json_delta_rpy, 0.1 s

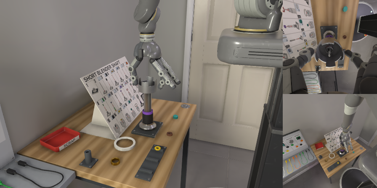R 436 29 1009, -1 1 -100, -99 11 1, 94, tips 0 -60 176, 30 122 159, 0 57 178, -30 123 159. Base. Camera 139 885 1326, 33 -87 -38, -94 -35 -1

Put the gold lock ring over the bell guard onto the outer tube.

{"arm": {"position": {"x": 1.9, "y": 5.7, "z": 0.1}, "grip": 0.50, "thumb": {"thumb_x": 0.0, "thumb_y": 7.2, "thumb_z": -1.0}, "middle": {"middle_x": 0.0, "middle_y": -8.0, "middle_z": -2.0}}}
